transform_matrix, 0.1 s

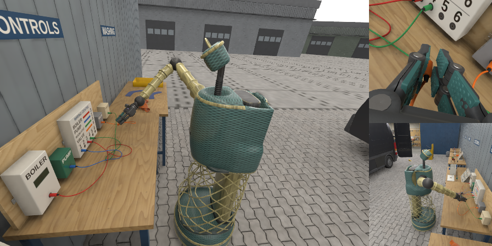R 746 -253 114, 63 54 -56, 65 -76 1, 14. Base. Camera 321 960 753, -7 -88 -47, -100 5 6
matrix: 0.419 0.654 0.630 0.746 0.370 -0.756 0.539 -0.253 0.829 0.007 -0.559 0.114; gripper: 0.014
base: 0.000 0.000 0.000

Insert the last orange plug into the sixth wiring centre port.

matrix: 0.437 0.527 0.729 0.756 0.280 -0.850 0.447 -0.238 0.855 0.009 -0.519 0.111; gripper: 0.000
